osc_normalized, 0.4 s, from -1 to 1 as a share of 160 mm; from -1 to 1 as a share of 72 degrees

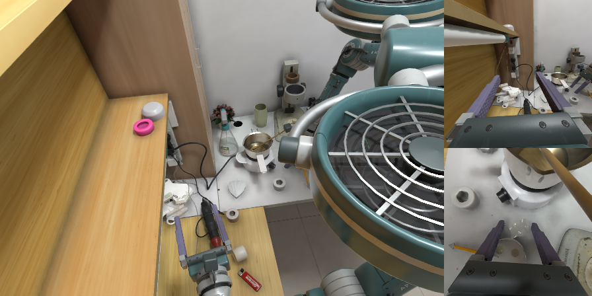R 339 -263 17, 43 19 -88, 40 -92 0, 60. L 480 208 291, 56 -83 0, -83 -57 0, 80. Camera 250 494 852, 30 -64 -70, -94 -31 -12

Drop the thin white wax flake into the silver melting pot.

[0.001, 0.004, -0.008, 0.000, 0.000, 0.000, -0.50, 0.000, 0.000, 0.000, 0.000, 0.000, 0.000, -0.99]
